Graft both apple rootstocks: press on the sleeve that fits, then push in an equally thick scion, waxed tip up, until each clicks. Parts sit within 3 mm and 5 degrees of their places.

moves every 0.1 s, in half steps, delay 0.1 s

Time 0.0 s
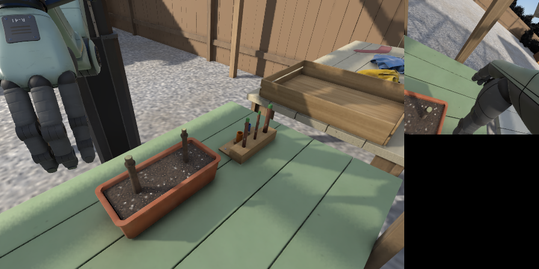C537 R452548320500600500547500411115t519487648i527625649m505626650r484626645e413548406

hold
Rm500498500
Ri497500500m500477498r500488501
Ri495500500m501448482r500451492
Ri493500499m502435455r502430465
Rm502452449r503439437
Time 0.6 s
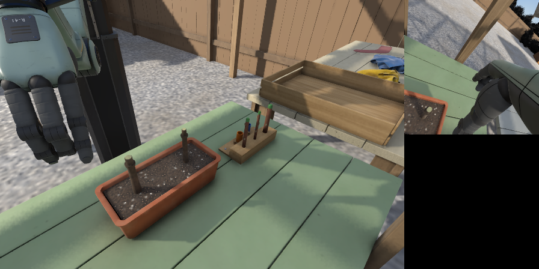C537 R452548320500600500547500411100t519487648i524624649m506587641r483594644e413548406

Rm502479463r504471444
Rm501495485
Rm501498492r500500491
Ri499500500m500499494
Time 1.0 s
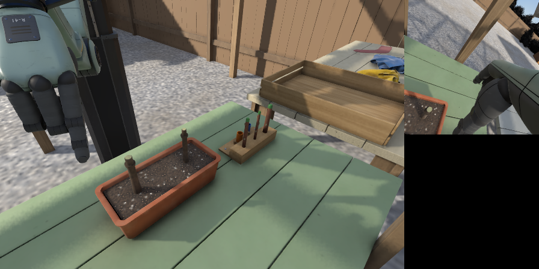C537 R452548320500600500547500411081t520487647i520621650m508553595r487549581e413548406

R507502508500502500500t500503501i500497500
R517506519499504497500t500507501i500494500
R530512534500508496500t500510501i500491500
R543516549499512493500t500511501i500491500
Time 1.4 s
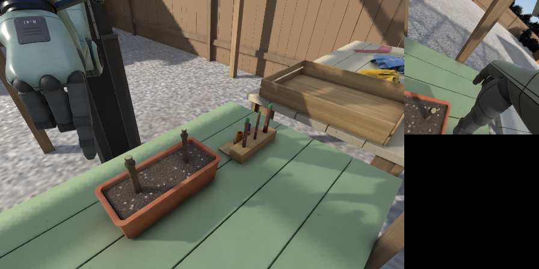C537 R455549323501600500544499410073t520492649i520615650m508552590r487549580e414549407

R556520560499514488500t500510500i500490500
R564522566500518487500t500511500i500489500
R569522569500522487500t500510500i500489500
R573522566499524484500t500510500i500489500
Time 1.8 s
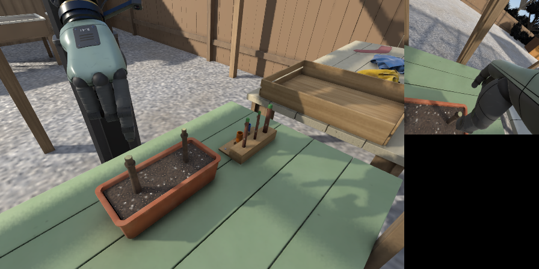C537 R466553335509600499534496406056t520504649i520604650m508552590r487549580e417556419

R574522564499524484500t500510500i500489500
R574524564500524482500t500509500i500489500
R571528565500526482500t500509500i500489500
R568532566500528482500t500510500i500495500
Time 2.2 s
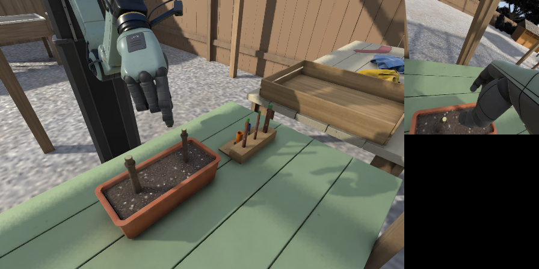C537 R484559351522597494512491401035t520517649i520589650m508552589r487549580e420561433

R563536568498528481500t500510500i500495500
R559542571498528481500t500500499r500500499
R555546571499526479500t501510498i502485497m500501498r500500498
R550548571501526480500t500501500i500499500m500501500r500500499
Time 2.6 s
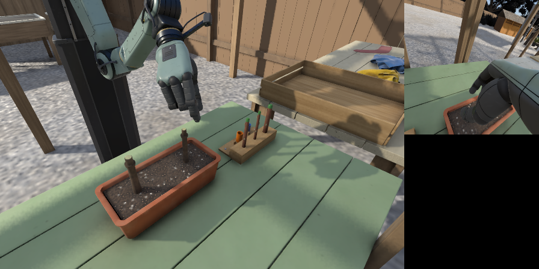C537 R499567367534593487489490401024t520524649i520583650m508552589r487549580e421565446

R547550573500528482500t500504500
R546554575500528482500t500505499i500498499m500500501
R543556576500526482500t499501500i499503500m500500501r500500501
R543556576500524482500
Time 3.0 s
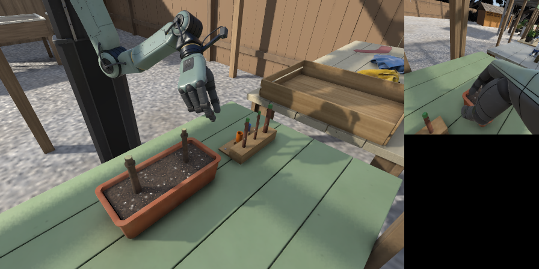C537 R510579383543587478467492406016t520531648i521578649m508553589r487549579e419567455

R542558575500522482500i499505501
R540558574501522485500
R538556569500520487500
R536554564501516489500
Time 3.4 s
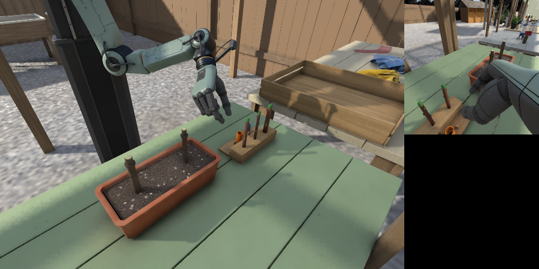C537 R519591400549581469450497413020t519529648i520582650m508553590r487549580e420567461

R529548550502512492500
R523536531501508494500
R513522515502504496500
R505508504
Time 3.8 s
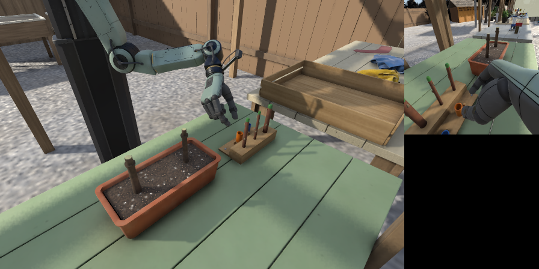C537 R525601409551578464443499418020t519529648i520582650m508553590r487549580e425566464

hold
hold
R501500498
R506512496
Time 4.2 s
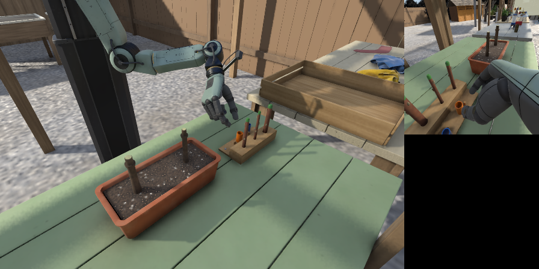C537 R525601409551578464443500418020t519529648i520582650m508553590r487549580e426566465

R510524494
R513532491
R518536486
R519534484
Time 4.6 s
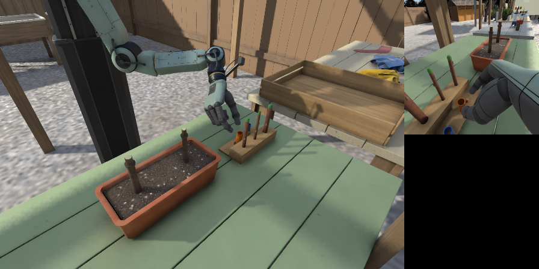C537 R528607408551578464443500418020t519529648i520582650m508553590r487549580e428565464

R518528486
R513520491
R509512495t500502500i500499500
R504506497t500505500i500495500
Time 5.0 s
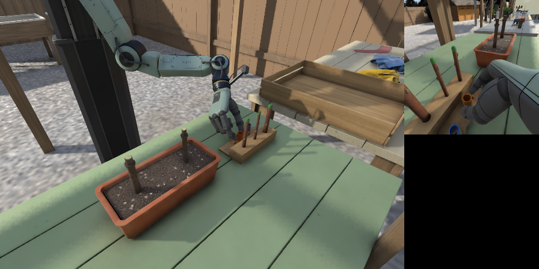C537 R532613405551578464443500418020t519529648i520582650m508553590r487549580e432563463

R501502498t500505500
Rt500505500i500495500
R500500500t500504500i501495500
Rt500503500i501495500
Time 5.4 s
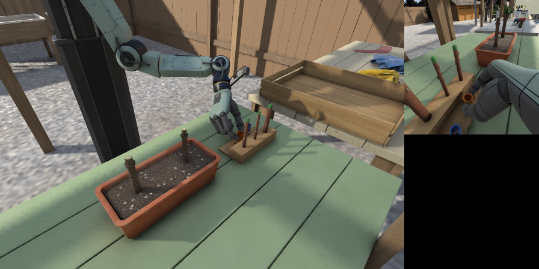C537 R532613405551578464443500418011t519535648i520577650m508553590r487549580e433563463

Rt500503500i501495500
Rt500501499i500498499
Rt501507498i501493498m500500498r500500498
Rt501513496i501488496m500499496r500500496
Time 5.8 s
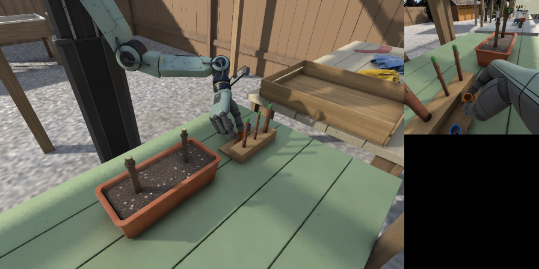C537 R532613405551578464443500418009t519536648i521574650m508553590r487549580e433563463

Rt501515496i502486496
R500498500m500500496r500500496
R500484500m500500496r500500497
R498470499t502514496m500500496r500500497
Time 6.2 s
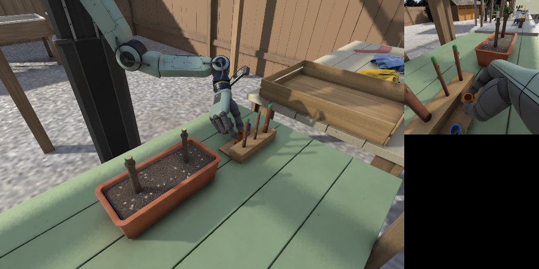C537 R532613405551578464443500418007t519537648i521573650m508553585r487549575e433563463

R486458491m500500496r500500497
R471448482
R450444470m500500496r500501497
R435444460
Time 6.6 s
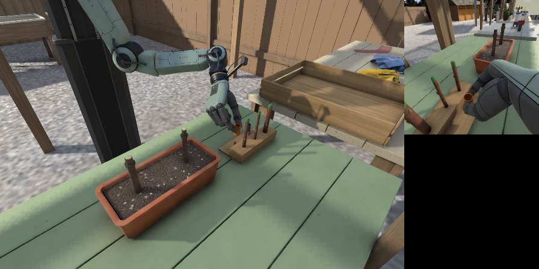C537 R528602402551579465443500418007t519537648i521573650m508553581r487549572e429564462

R426448456m500500497r500501497
R420452453m500501497r500501498
R420458450
R420460449r499502499
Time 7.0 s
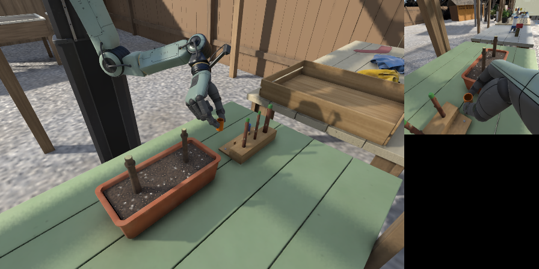C537 R511591392551579465443500418007t519537648i521573650m508553577r487550569e417568461

R419464448
R418466445498502499500
R420468444
R421470442
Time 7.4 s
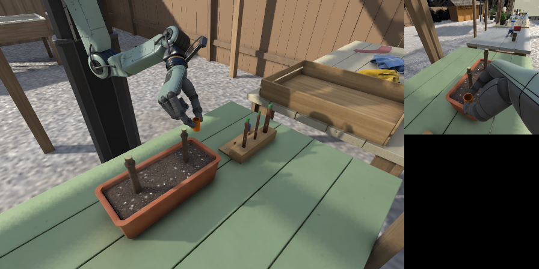C537 R495584381551578465443501418007t519537648i521573650m508554576r486552568e406570461

R423470439
R426470436
R427468434
R428468432
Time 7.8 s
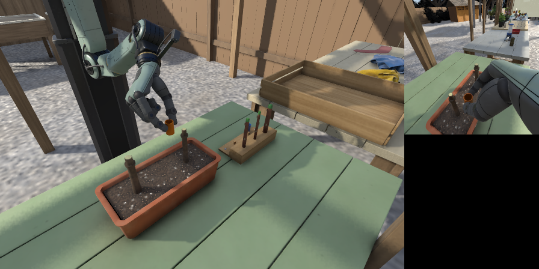C537 R476576366551578465443501418007t519537648i521573650m508554576r486552568e400571461

R431468431
R433468430
R442468432
R448470437
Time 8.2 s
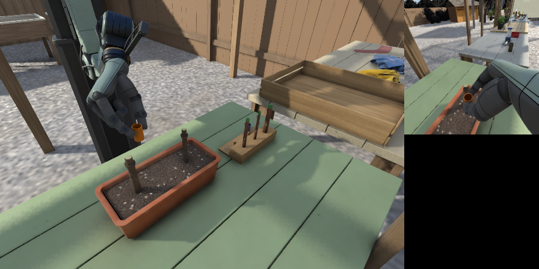C537 R460569350551578465443501418007t519538648i521573650m508554576r486552568e400570457

R459476452
R472484466
R485490484
hold
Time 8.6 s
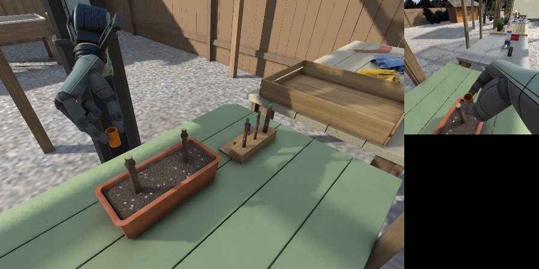C537 R452564340551578464443500418007t519538648i521573650m508554576r486552568e402569450

hold
hold
R512500493
R522500486
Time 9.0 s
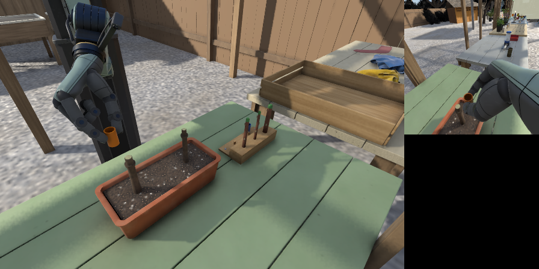C537 R452564340551578464442500418007t519538648i521573650m508554576r486552568e402569450

R528502483
R531504482
R525508485
R513510491
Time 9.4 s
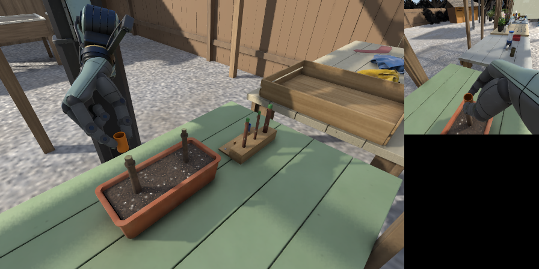C537 R459565336551578464442500418007t519538648i521573650m508554576r486552568e405568446

R506512496
R500514500
R499514502
R500514500
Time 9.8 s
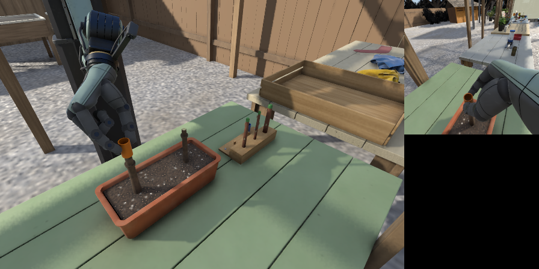C537 R460568335551578464442500418007t519538648i521573650m508554576r486552568e406568446

R500514500
R500512500
R500508500
hold
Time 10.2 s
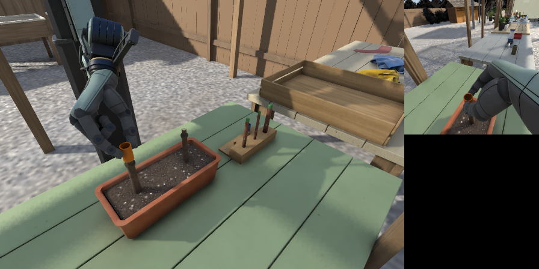C537 R460571335551578464442500418007t519538648i521573650m508554576r486552568e405568447

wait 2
R500502500t501507498i501493498
R500506500t500501500i500499500
R500506500t500499500i500501500
R500506500
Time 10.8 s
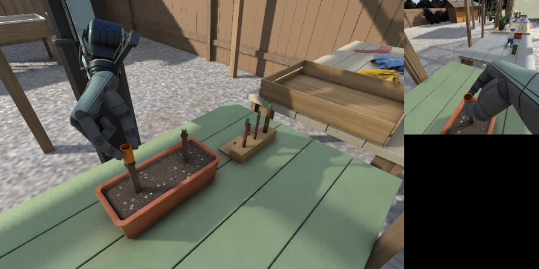C537 R460571335551578464442500418008t519537648i521574650m508554576r486552568e405569448

Rt500499500i500501500
R500502500t500499500
Rt500497500i499503500
hold
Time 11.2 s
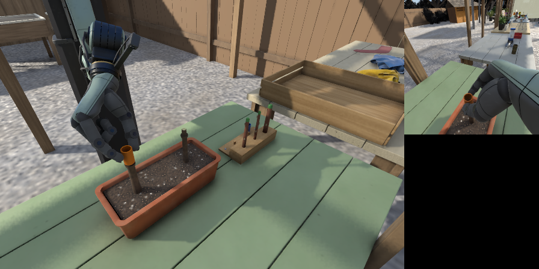C537 R460572335551578464442500418011t519535648i521575650m508554576r486552568e405569448

R500498500i500503500m500500502r500499502
R500494500t501500500i500502500r500498506
R500490500m500499508r501497508
R500486500t500501501i500497500m500499512r501498510
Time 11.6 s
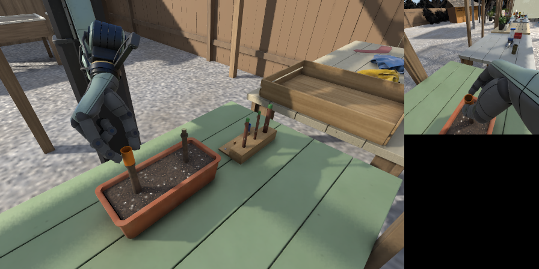C537 R460572335551578464442500418015t519533648i521579650m508553577r486551570e405569448

R498482499t500504501i500494500
R498478499t500504500
R500480500t500506500i501494500
R499486502t500506500i501494500
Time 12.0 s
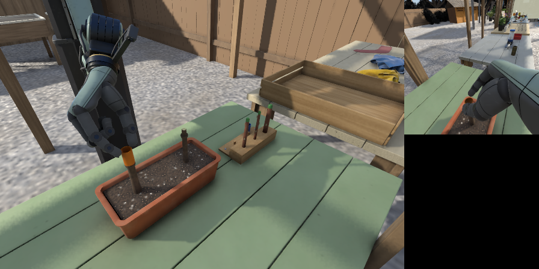C537 R460568335551578464442500418009t520536649i521574650m508552589r487549580e406568446

Ri501494500
R500498500t500505500i501494500
Rt500505500i501494500
R500502500t500506500i501494500
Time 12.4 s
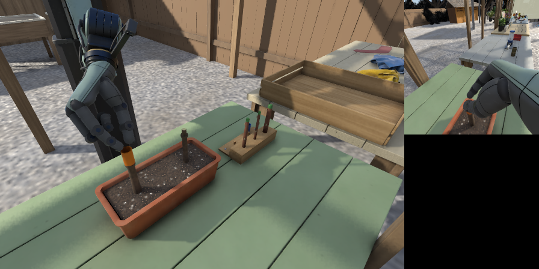C537 R460566335551578464442500418000t520542649i522568651m508552589r487549580e406568445

R500506500t500506500
R500510500i500498499
R500516500t500506498i500494498r500500499
R500522500t500504499i500499500m500500499
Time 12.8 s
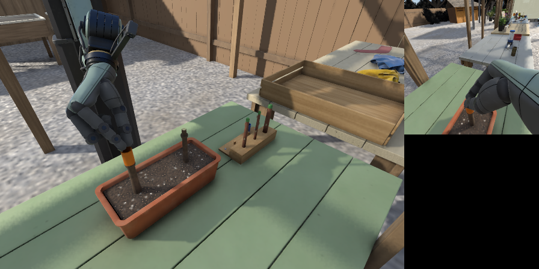C537 R460567335551578464442500418000t520546650i523562650m508552589r487549580e406568446

R499526502i500501500m499500500
R499536502t499506499i500499500
R500544500
R502550501t498503499i499501500
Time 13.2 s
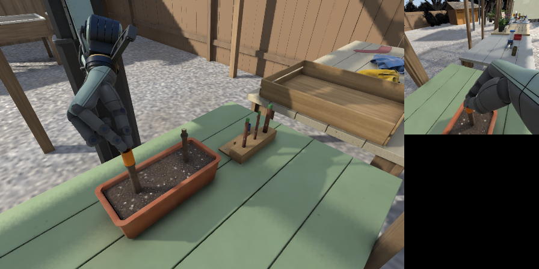C537 R460568335552577462442499418000t521547650i523561650m507552589r487549579e405568448

R502550501t500520493i503482493m501500499r500500499
Rm501500496r500500496
hold
Ri492484493m500500496r500500496
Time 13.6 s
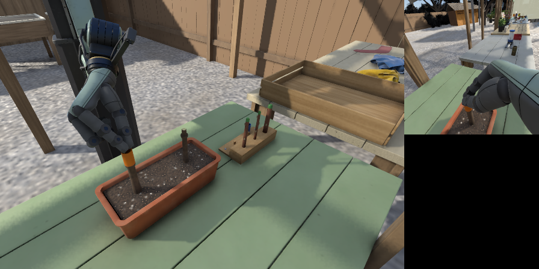C537 R459570337553576462442499418000t528549649i534560650m508553588r487549578e404569449

Rt493517494i490486494m500500496r500500497
R509530491i492484493m500500496r500500497
R503522493i498481492m500500496r500501497
R503510493m500500496r500501497
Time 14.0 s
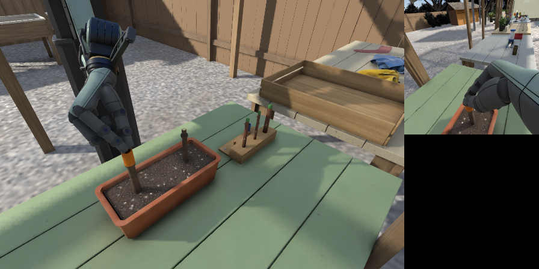C537 R460569336553576463443500418000t524549649i525562650m508553582r487549573e404569448

R500496496i502482493r500500497
R500482504t498510496i500488495m500500501r500499500
R499470515t497496498i498503499m500500506r500499506
R508470539t498485499i496518500m500500507r500500508
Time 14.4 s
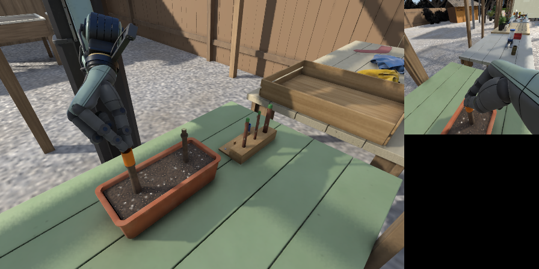C537 R460567336551578464442500418000t521548649i524561650m508553579r487549570e405568447

R520478560t499484500i497521501m500500508r500499507
R535490575i497515500m500500506r500500505
R547500582m500500503
R556508582t500498500m500500501
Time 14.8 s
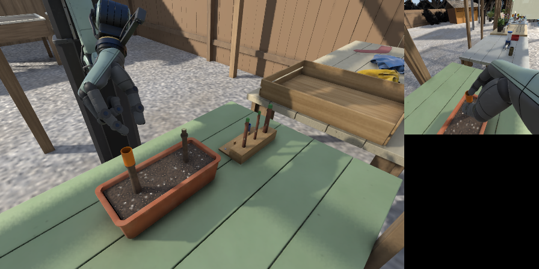C537 R464563348551578464442500418014t520533649i521580651m508552588r487548578e405569451

R560518579
R564526575
R568534570i500501500
R571540565
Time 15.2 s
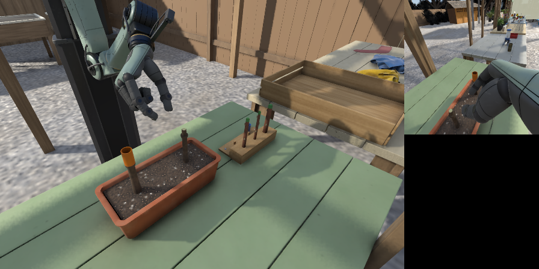C537 R475565364551578463442499419016t520532649i520580650m508552589r487549580e405570458

R571544560
R570546558
R567546559
R567546559
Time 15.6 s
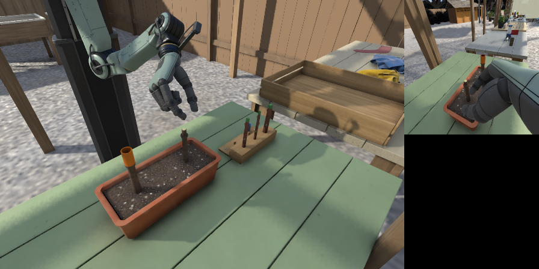C537 R492575380551578463442499419016t520532649i520581650m508552589r487549580e407570461

R569544560
R568544561
R565544562
R565542564
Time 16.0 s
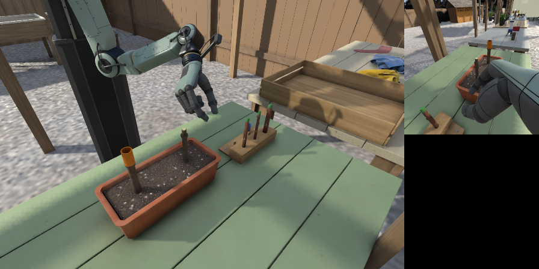C537 R507586394551578463442499419016t520532649i520581650m508552589r487549580e413569462

R564540566
R564538566
R564538566
R559536562
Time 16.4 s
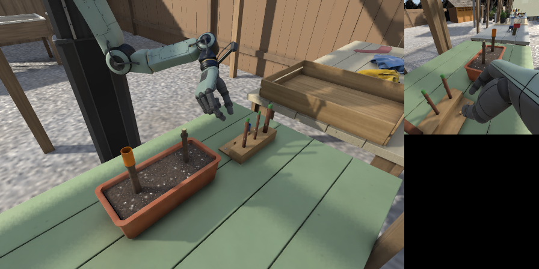C537 R522595409551578463442499419016t520532649i520581650m508552589r487549580e423566465

R553532556
R542528542
R530522525
R516512512
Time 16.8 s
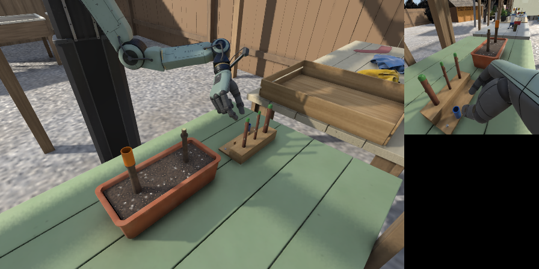C537 R533602420551578463442499419016t520532649i520581650m508552589r487549580e434563468

hold
hold
hold
R504508495
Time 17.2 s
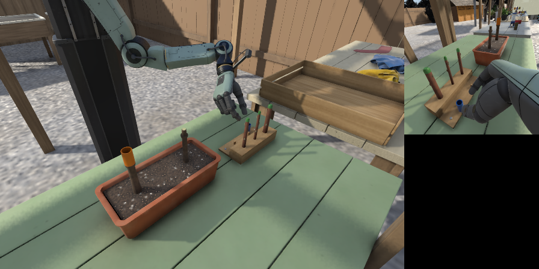C537 R536604423551578464442500418016t520532649i520581650m508552589r487549580e436562469

R511518490
R515524487
R517526488
R517524488
